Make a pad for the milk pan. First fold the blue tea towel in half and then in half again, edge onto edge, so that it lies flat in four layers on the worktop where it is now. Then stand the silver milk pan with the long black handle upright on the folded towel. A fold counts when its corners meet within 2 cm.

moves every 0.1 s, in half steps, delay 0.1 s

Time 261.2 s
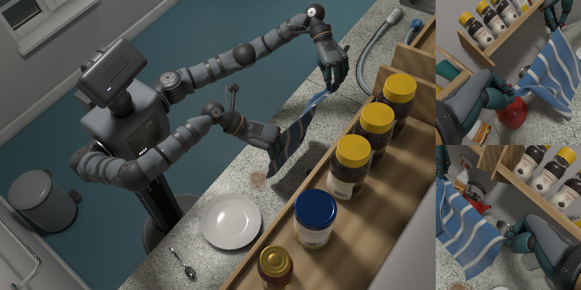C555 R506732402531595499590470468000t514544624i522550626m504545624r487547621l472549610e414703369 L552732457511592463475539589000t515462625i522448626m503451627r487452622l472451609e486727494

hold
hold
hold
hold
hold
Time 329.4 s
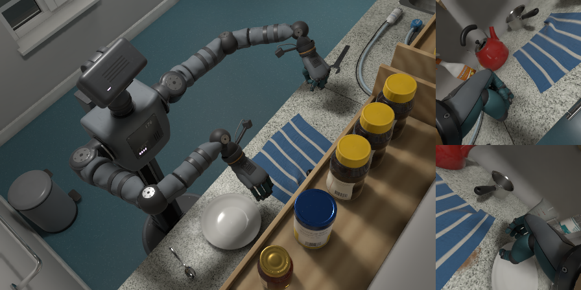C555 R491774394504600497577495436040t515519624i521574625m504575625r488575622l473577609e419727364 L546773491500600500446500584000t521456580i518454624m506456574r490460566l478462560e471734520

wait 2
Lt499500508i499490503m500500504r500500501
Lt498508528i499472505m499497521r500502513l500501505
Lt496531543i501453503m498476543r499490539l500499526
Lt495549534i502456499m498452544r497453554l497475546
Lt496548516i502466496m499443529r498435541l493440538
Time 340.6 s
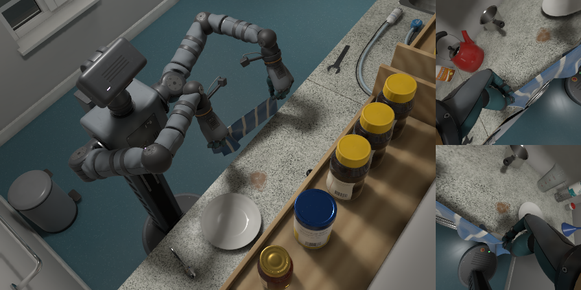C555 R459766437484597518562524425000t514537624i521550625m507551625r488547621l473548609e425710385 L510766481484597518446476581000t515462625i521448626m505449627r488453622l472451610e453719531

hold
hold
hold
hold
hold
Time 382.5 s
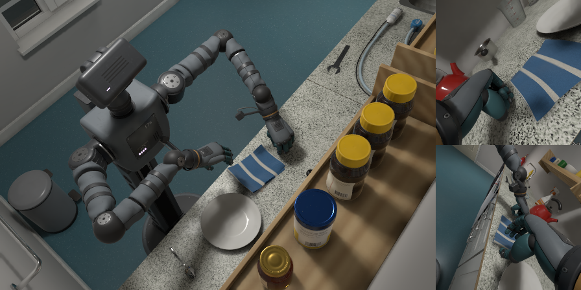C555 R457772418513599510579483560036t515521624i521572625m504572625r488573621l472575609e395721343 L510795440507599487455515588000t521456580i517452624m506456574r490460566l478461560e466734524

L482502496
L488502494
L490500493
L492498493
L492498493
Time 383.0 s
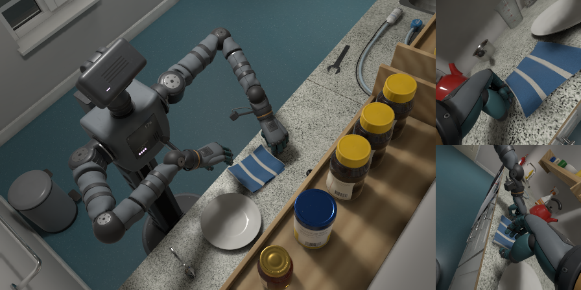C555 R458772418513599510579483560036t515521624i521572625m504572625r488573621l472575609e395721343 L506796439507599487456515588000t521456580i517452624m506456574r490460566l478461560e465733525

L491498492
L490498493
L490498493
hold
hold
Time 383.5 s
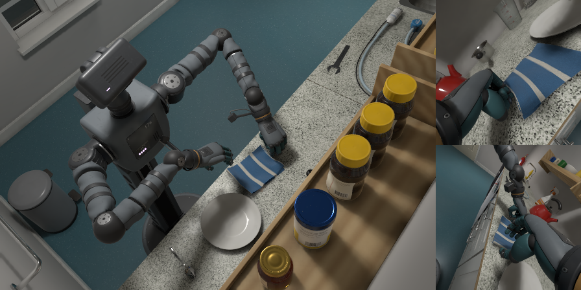C555 R458772418513599510579483560036t515521624i521572625m504572625r488573621l472575609e395721343 L504796437507599487455515588000t521456580i517452624m506456574r490460566l478461560e466733524

hold
hold
L503486508500498500500
L510470513
L500460503
L486460488
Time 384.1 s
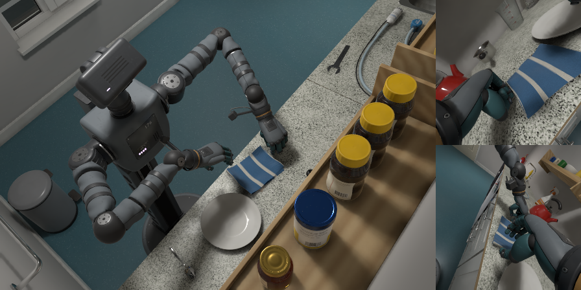C555 R458772418513599510579483560036t515521624i521572625m504572625r488573621l472575609e395721343 L505793439507599487455515588000t521456580i517452624m506456574r490460566l478461560e465733525

L473474473
L463492463
L467512465
L474526475
L483534488
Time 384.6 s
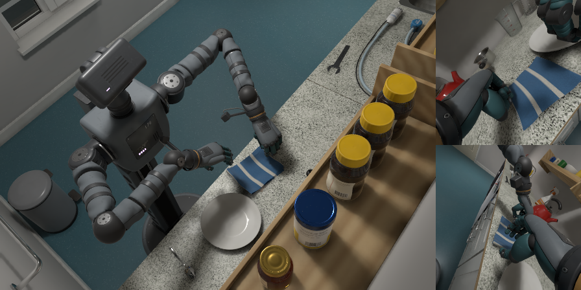C555 R457772418513599510579483560036t515521624i521572625m504572625r488573621l472575609e395721343 L499788432507599487455515588000t521456580i517452624m506456574r490460566l478461560e467734523

L492532496
L497518500
hold
hold
L496500501
L497502500
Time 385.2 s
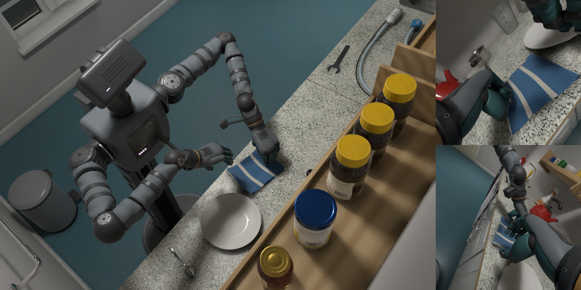C555 R458772418513599510579483560036t515521624i521572625m504572625r488573621l472575609e395721343 L497795430507599487455515588000t521456580i517452624m506456574r490460566l478461560e469735522

L497502500
L497502500
L497504500
hold
hold
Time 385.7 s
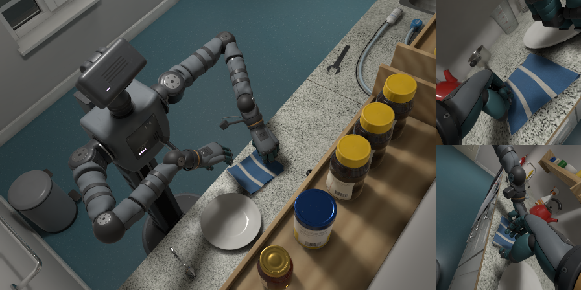C555 R458772418513599510579483560036t515521624i521572625m504572625r488573621l472575609e395721343 L497795430507599487455515588000t521456580i517453624m506456574r490460566l478461560e469735522

L496504501
L497504502i499499500
L502504506
L510506510
L514506515i500501500
L515506516
L514506515i500499500
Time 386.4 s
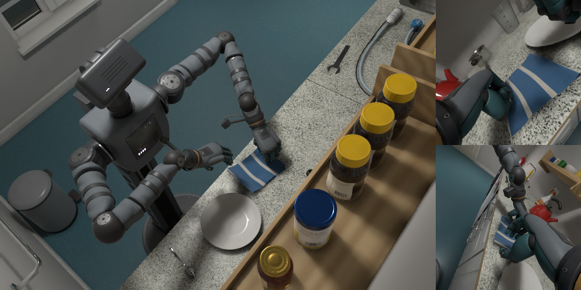C555 R457772418513599510579483560036t515521624i521572625m504572625r488573621l472575609e395721343 L499795432507599486455516588000t521456580i517453624m506456574r490460566l478461560e468735522

L512506513i499497500
L507506510i499496501
Li499497501
Li500499501
Li499500500
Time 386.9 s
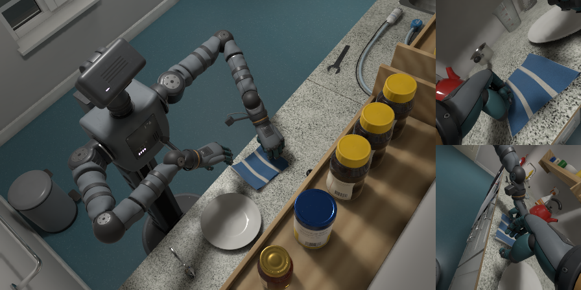C555 R457772418513599510579483560036t515521624i521572625m504572625r488573621l472575609e395721343 L502795434507599486455516588000t521456580i518454623m506456574r490460566l478461560e467734523

L501506504i500501499
L512506513i500502499
L522506523i500502499
L527504527i500502500
L530504527i500502500
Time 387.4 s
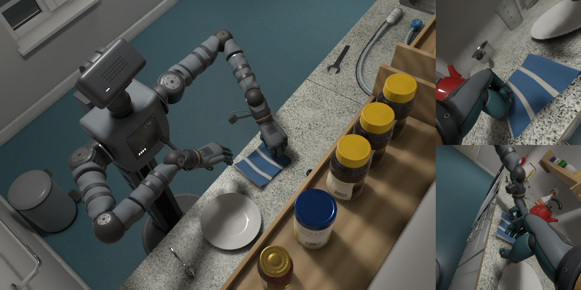C555 R458772418513599510579483560036t515521624i521572625m504572625r488573621l472575609e395721343 L506796437507599486455516588000t521456580i518458622m506456574r490460566l478461560e467734523

L530506527i500502499
L530506527
L531506529
L531506529i499497501
L527506527i499496502
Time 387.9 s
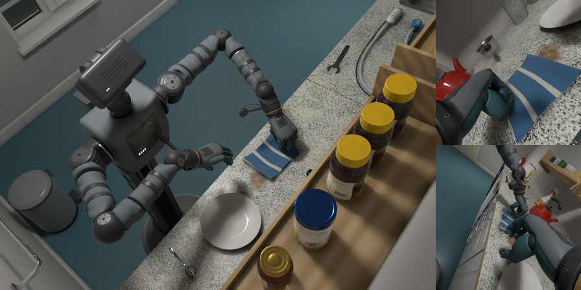C555 R458772418513599510579483560036t515521624i521572625m504572625r488573621l472575609e395721343 L515796443507599486455515588000t521456580i519462620m506456574r490460566l478461560e466733524

L522506523
L512506513
hold
L500506503
Li499496502
L501506504
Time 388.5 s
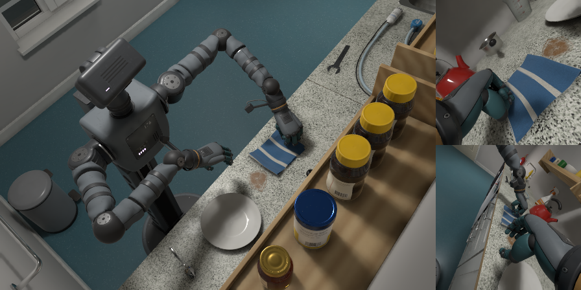C555 R457772418513599510579483560036t515521624i521572625m504572625r488573621l472575609e395721343 L519796447507599486455515588000t521456580i519462620m506456574r490460566l478461560e466733524

L510506513
L520506520
L528506524i499496502
L533506528
L533506528
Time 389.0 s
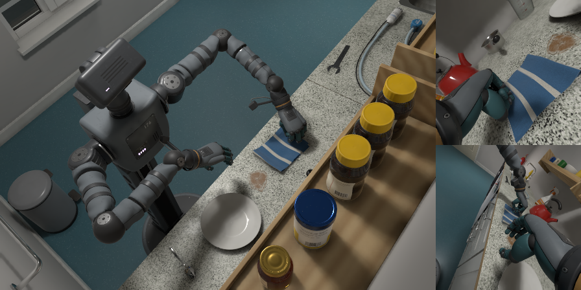C555 R457772418513599510579483560036t515521624i521572625m504572625r488573621l472575609e395721343 L524796450507599486455515588000t521456580i519461620m506456574r490460566l478461560e467734524

L533506528
L533506528
L533506528i499496502
L528506524
L523506521
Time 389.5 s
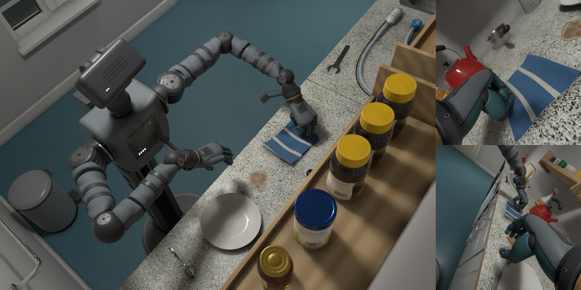C555 R457772418513599510579483560036t515521624i521572625m504572625r488573621l472575609e395721343 L534796457507599486455515588000t521456580i519461621m506456574r490460566l478461560e469735521

L512506513
hold
hold
Li499496501
L497496500500500500500
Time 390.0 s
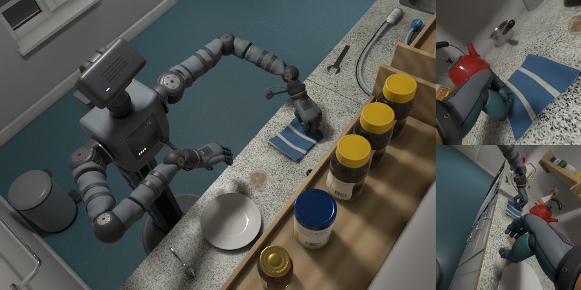C555 R457772418513599510579483560036t515521624i521572625m504572625r488573621l472575609e395721343 L537796459507599486455516588000t521456580i519460621m506456574r490460566l478461560e470736520

L498482501i499496502
L498464504
L498452511495498496500i499497502
L501450522487498492500i499497501
L504462529480496487500
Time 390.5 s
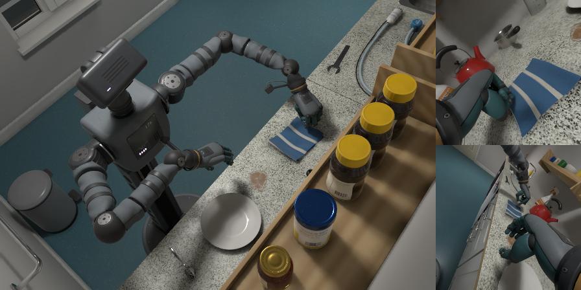C555 R458772418513599510579483560036t515521624i521572625m504572625r488573621l472575609e395721343 L538788461509598484454519587000t521456580i518454624m506456574r490460566l478461560e468734522

L506478535475494483500i500499500
L507488537472494483500i500498501
Re504502502 L511490539472492483500i500498501e481510514
Re503504500 L508492534479494485500e484524512
Re502504499 L504492522486496491500i499499500e489530508
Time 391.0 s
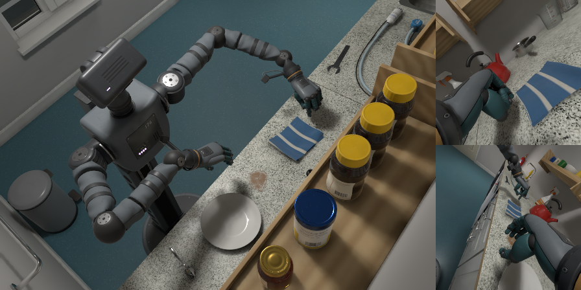C555 R458772418513599510579484560036t515521624i521572625m504572625r488573621l472575609e395721343 L542783471524589462454545576000t521456580i518453624m506456574r490460566l478461560e461733528

Re503504500 L501498514490498493500e491532504
L501498512490498493500e496528501
L500498513491498494500i500498501e491528502
L500500517488496494500i500498501e493536500
L502502523482494489500e487550500
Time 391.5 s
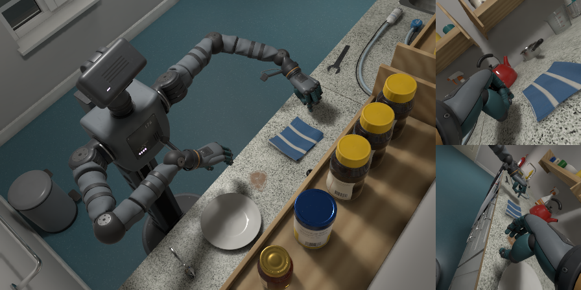C555 R458772418513599510579483560036t515521624i521572625m504572625r488573621l472575609e395721343 L543782475531583454455556570000t521456580i518454624m506456574r490460566l478461560e458741530

L501504524478494484500e482562496
L501508522476494481500e483572488
L502510519475492479500e486576481
L500512517473492477500e487578472
L499514518475492479500e491576464
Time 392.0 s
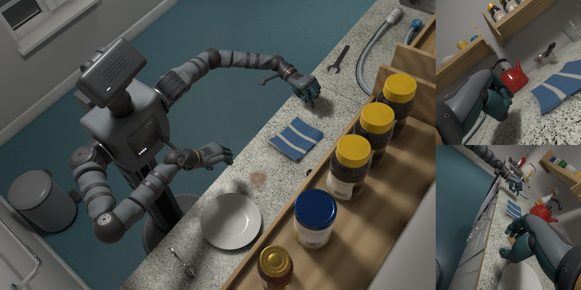C555 R457772418513599510579484560036t515521624i521572625m504572625r488573621l472575609e395721343 L545784481547564439462577552000t521456580i518453624m506456574r490460566l478461560e452759528

L499516516476492481500e498570457
L498516514477492482500e503560453
L498514511481494484500e508544457
L498510507486496488500e511530467
L498504504492498493500
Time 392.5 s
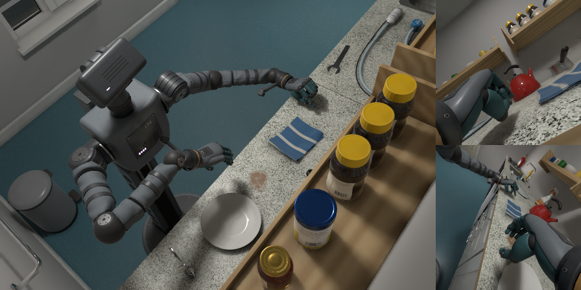C555 R458772418513599510579483560036t515521624i521572625m504572625r488573621l472575609e395721343 L546788484560541431473591531000t521456580i518453624m506456574r490460566l478461560e451776517

hold
L496498501
hold
L494498499501500502500
L487496500506498508500
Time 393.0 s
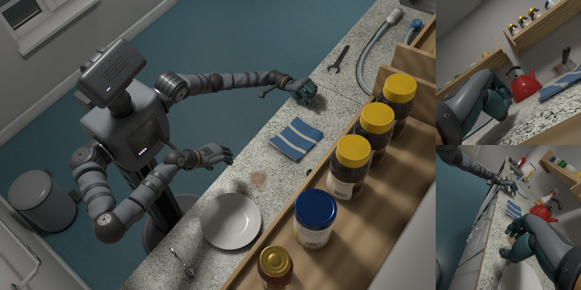C555 R458772418513599510579483560036t515521624i521572625m504572625r488573621l472575609e395721343 L546788484561539431475592529000t521456580i518453624m506456574r490460566l478461560e452778515

L479496498514498515500e468498521
L473496497520498517500e462492526
L472494499523496521500e463482530
L470498497523496521500e467470537
L470504497520496520500e473462537
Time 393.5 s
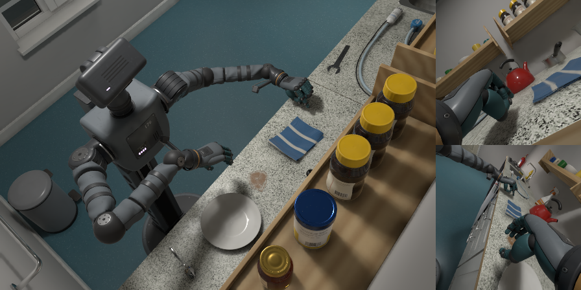C555 R457772418513599510579483560036t515521624i521572625m504572625r488573621l472575609e395721343 L541788485555559440460581543000t521456580i518453624m506456574r490460566l478461560e443776521

L471518494518496517500e480468530
L472528493515498514500e483480518
L477528492510498510500
L484518492
L487510492501500502500
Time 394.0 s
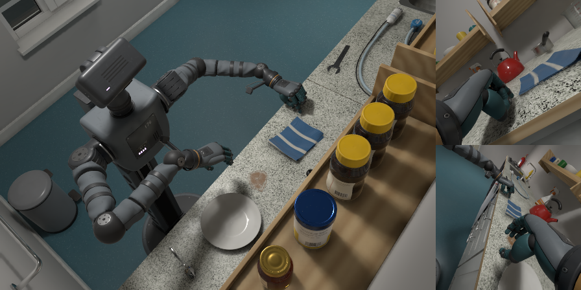C555 R458772418513599510579483560036t515521624i521572625m504572625r488573621l472575609e395721343 L534795483548573451449568552000t521456580i518453624m506456574r490460566l478461560e436769529

L490502493
L491498492
L491498492
L490498493
L490498493
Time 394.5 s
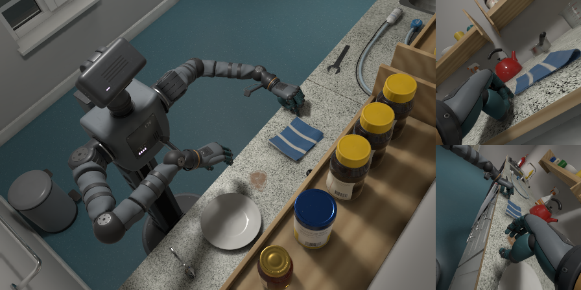C555 R458772418513599510579483560036t515521624i521572625m504572625r488573621l472575609e395721343 L532796481547573451449568552000t521456580i518453624m506456574r490460566l478461560e435769529

L490498493
L491498494
L495498496
hold
hold
hold
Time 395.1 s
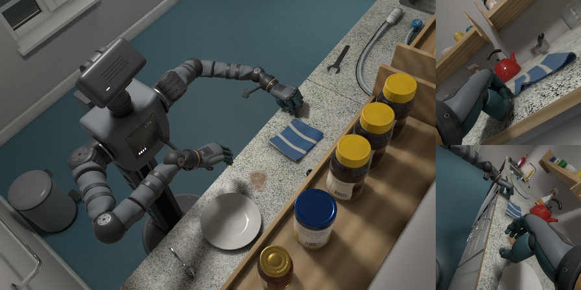C555 R458772418513599510579483560036t515521624i521572625m504572625r488573621l472575609e395721343 L531796480547573451448568552000t521456580i518453624m506456574r490460566l478461560e433769529

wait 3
L513492508
L529486516503500500500
L534482505513498510500
L533476488521496522500
L533470473523494525500
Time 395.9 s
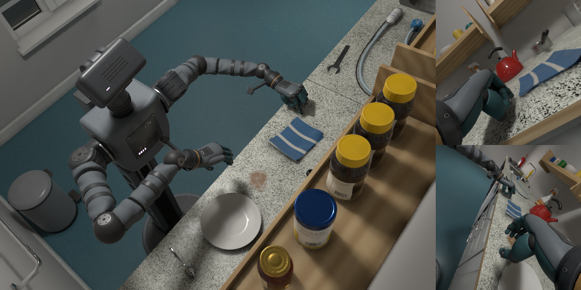C555 R458772418513599510579483560036t515521624i521572625m504572625r488573621l472575609e395721343 L536794482545577454446564555000t521456580i518453624m506456574r490460566l478461560e439764530

L532472466523494525500
L532478459522494523500
L535486454520494520500
L536496451516494518500
L537504453513494518500
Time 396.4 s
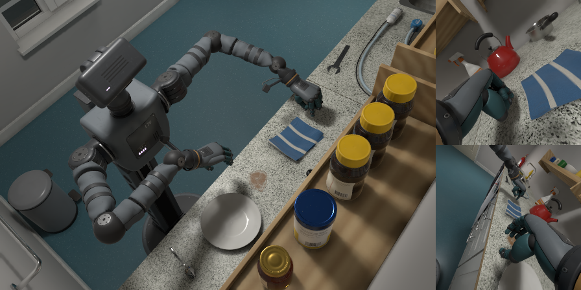C555 R458772418513599510579483560036t515521624i521572625m504572625r488573621l472575609e395721343 L546789473528593475432537563000t521456580i518453624m506456574r490460566l478461560e459738529

L538508454514494515500
L532512456512494513500
L516518468509496508500
L502524483
L496516495
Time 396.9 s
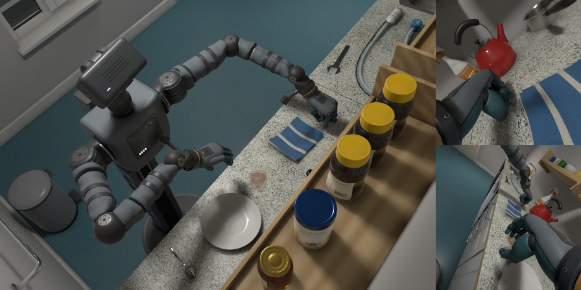C555 R458772418513599510579483560036t515521624i521572625m504572625r488573621l472575609e395721343 L555792461515598487425520563000t521456580i518453624m506456574r490460566l478461560e474734516

L494504499
hold
hold
L495500496
L491500494
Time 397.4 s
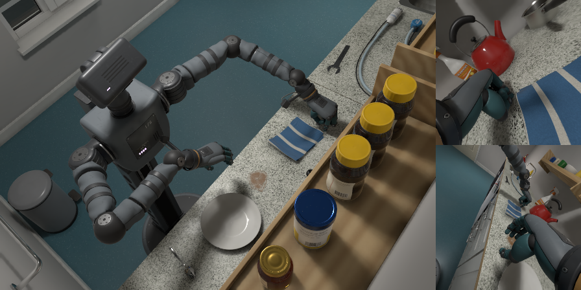C555 R458772418513599510579483560036t515521624i521572625m504572625r488573621l472575609e395721343 L555795460515598488425520563000t521456580i518453624m506456574r490460566l478461560e475735515

L488502494498500501500
L489500496
L489500496
L490498493
L488498491
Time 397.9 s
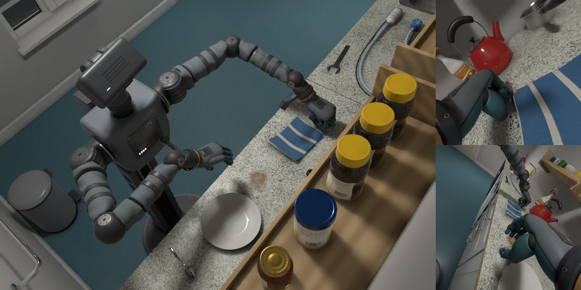C555 R458772418513599510579483560036t515521624i521572625m504572625r488573621l472575609e395721343 L553796459515598487425520563000t521456580i518453624m506456574r490460566l478461560e474735516

L490498493
L488496494
L488496494
L492498496
hold
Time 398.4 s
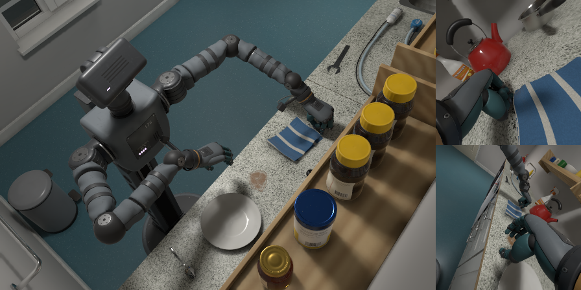C555 R458772418513599510579483560036t515521624i521572625m504572625r488573621l472575609e395721343 L551795457515598487425520563000t521456580i518453624m506456574r490460566l478461560e474735517

hold
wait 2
L506488508502496499500
L514476515503492500500
L506460508504484505500
L496450498504472505500
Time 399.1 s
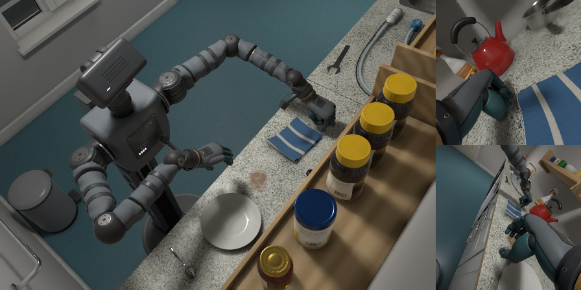C555 R458772418513599510579483560036t515521624i521572625m504572625r488573621l472575609e395721343 L553792459514598489422518560000t521456580i518453624m506456574r490460566l478461560e474735516

L488460491504466505500
L483474488502464506500
L481486484500464507500
L479494485500466507500
L478498484500466507500
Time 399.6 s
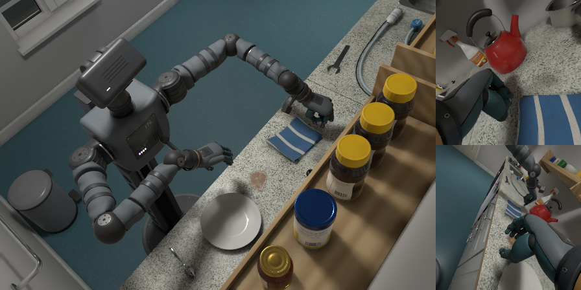C555 R458772418513599510579483560036t515521624i521572625m504572625r488573621l472575609e395721343 L550785457511599495406512532000t521456580i518453624m506456574r490460566l478461560e474733516

L477498482499464506500
L477500482501466504500
L477500482502466506500e520486470
L477500482500466507500e522484466
L477500482499466506500e521486467
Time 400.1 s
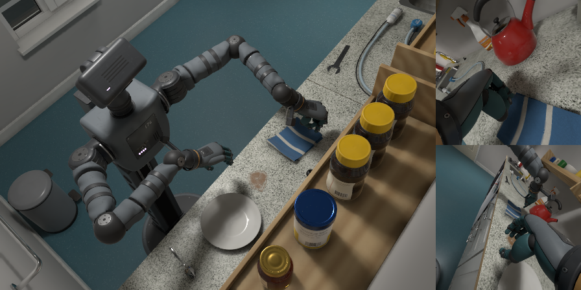C555 R458772418513599510579483560036t515521624i521572625m504572625r488573621l472575609e395721343 L544785452506600499400506500000t521456580i518453624m506456574r490460566l478461560e478731511

L475502483500466507500
L478500484500468507500
L480500487501472504500
L484500489501478504500
L490500493500488503500
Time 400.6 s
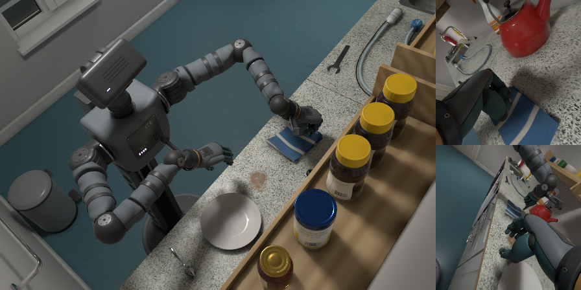C555 R458772418513599510579483560036t515521624i521572625m504572625r488573621l472575609e395721343 L539785448501600500404501471000t521456580i518453624m506456574r490460566l478461560e483728502

hold
hold
Li500499500
Lt499499508i498491503
Lt498508529i497472504
Lt495532542i497455502
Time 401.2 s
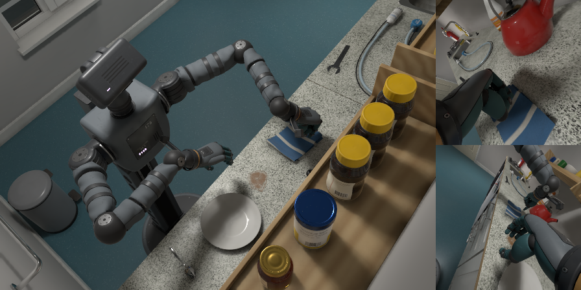C555 R458772418513599510579483560036t515521624i521572625m504572625r488573621l472575609e395721343 L538786448500600500405500467000t521456582i517451625m506456574r490460566l478461560e484728500

Lt495551534i499453497l501500500
Lt496546515i500468495
Lt499529500
Lt500512498
Lt500505499
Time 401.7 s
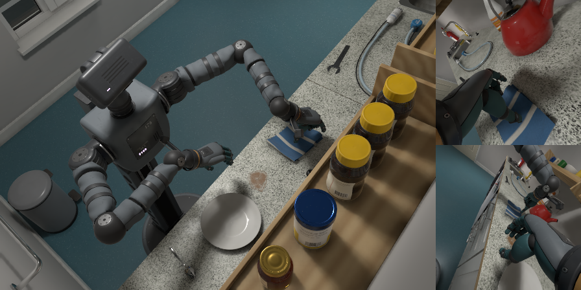C555 R458772418513599510579483560036t515521624i521572625m504572625r488573621l472575609e395721343 L538786448500600500405500467066t515507624i515396624m506456574r490460566l478461560e484728500

Lt499494501i500507502
Lt500488503i501512503
Lt500499500i500506501
Lt500499500
Lt500491501i500508501m500500499r500499499l501500499
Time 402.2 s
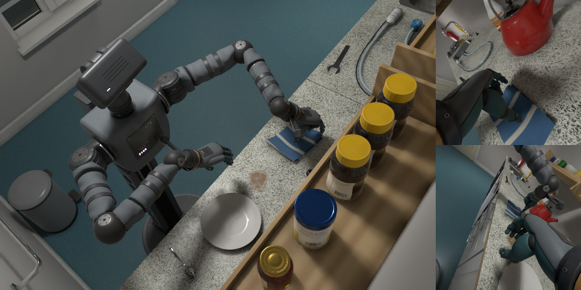C555 R458772418513599510579483560036t515521624i521572625m504572625r488573621l472575609e395721343 L538786448500600500405500467060t515505625i515404626m506456574r490460566l478461560e484728500

Lt500499500i500498500m500501500r500499500l501500500
Lm500500501r500500501
Lm500500501
hold
L496500501
L494510499
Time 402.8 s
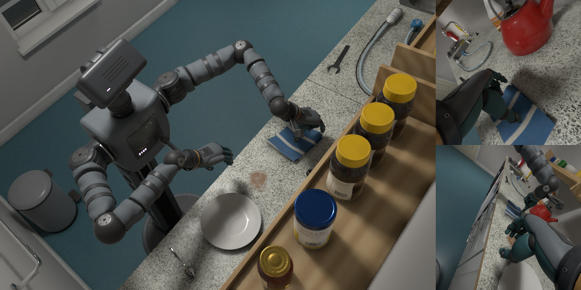C555 R458772418513599510579483560036t515521624i521572625m504572625r488573621l472575609e395721343 L538786448500600500405500467061t515505625i515402625m506456575r490460566l479461560e484728500

L495520496501500502500
L495528496
L495530496
L494526499
L496518501
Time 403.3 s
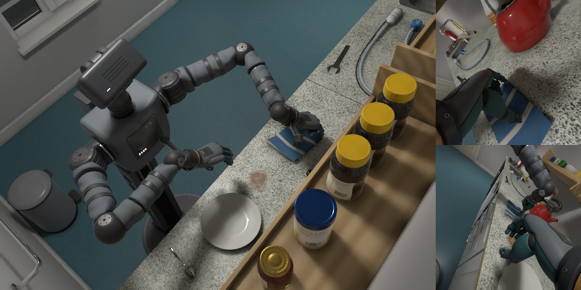C555 R458772418513599510579483560036t515521624i521572625m504572625r488573621l472575609e395721343 L537792447499600501405500467061t515505625i515401625m506456575r490460566l479461560e485730499

L497508500
L497502500
hold
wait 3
L497500500
L497502500
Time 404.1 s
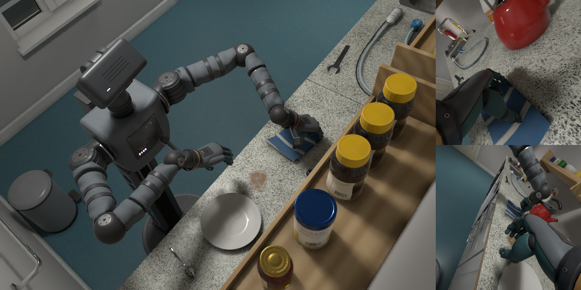C555 R458772418513599510579483560036t515521624i521572625m504572625r488573621l472575609e395721343 L537795447499600500405500467061t515505625i515401625m506456575r490460566l479461560e485731499

hold
hold
L497500500
L497502500
L496502501
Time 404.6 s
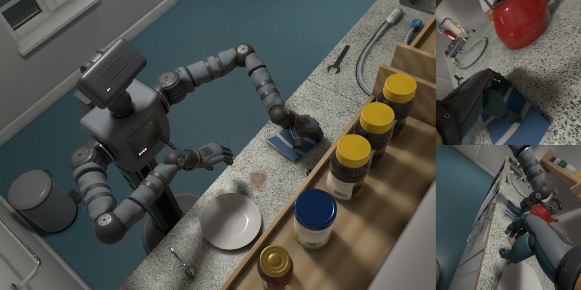C555 R458772418513599510579483560036t515521624i521572625m504572625r488573621l472575609e395721343 L537795447499600500405500467061t515505624i515401625m506456575r490460566l479461560e485731499

hold
Lt500499500
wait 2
L497500500500500500500
L498502501498500501500
L497504500
Li500501500
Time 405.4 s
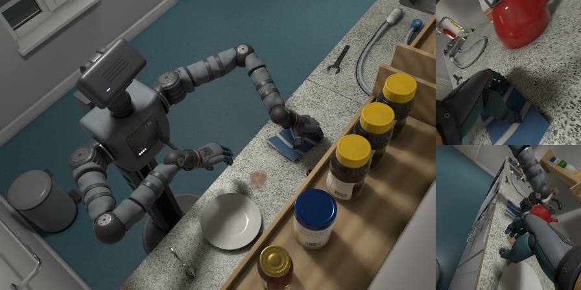C555 R457772418513599510579483560036t515521624i521572625m504572625r488573621l472575609e395721343 L537795447499600500405499467061t515505624i515401625m506456575r490460566l479461560e485731499

L497504500
hold
L496506501
Li501501500
hold
Lt501499500
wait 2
Lt501501501i501499501
L494504499
L492504499t501503500i501497500
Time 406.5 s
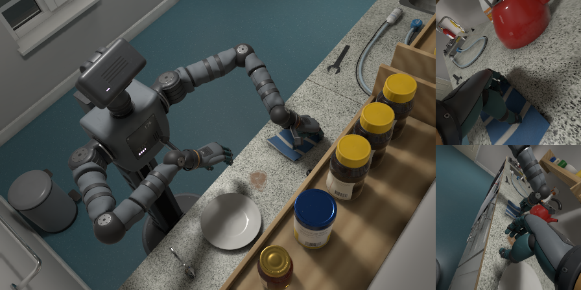C555 R457772418513599510579483560036t515521624i521572625m504572625r488573621l472575609e395721343 L537796447499600499405499467062t515505624i515401625m506456575r490460566l479461560e485731499

L492506499
L492506499t501505499i501496499
L492506499t501506498
L490504500t501508497i500495498
L490504500500500500500i500495498
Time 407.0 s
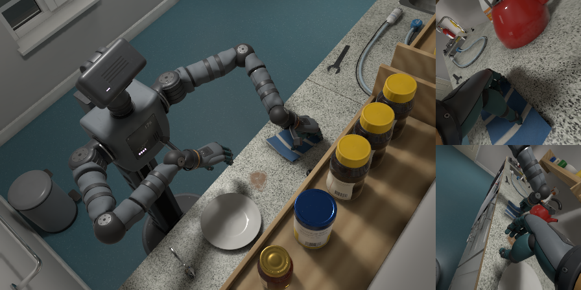C555 R458772418513599510579483560036t515521624i521572625m504572625r488573621l472575609e395721343 L537796447499600499405499467067t515509624i516397625m506456575r490460566l479461560e485731499

L492504499t500505498
L494504499t501503499
L496504501t500501500
L496504501
Lt501499501i500497499
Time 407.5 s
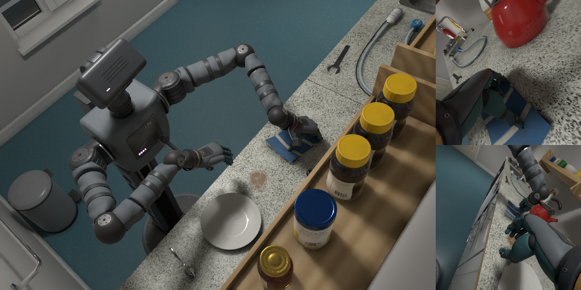C555 R457772418513599510579483560036t515521624i521572625m504572625r488573621l472575609e395721343 L536796446499600499405499467075t516515622i516395624m506456575r490460566l479461560e485731499

Lt500499500
Lt499498500
L497490500
L498476501t499497501i499500500
L498460497i499502501
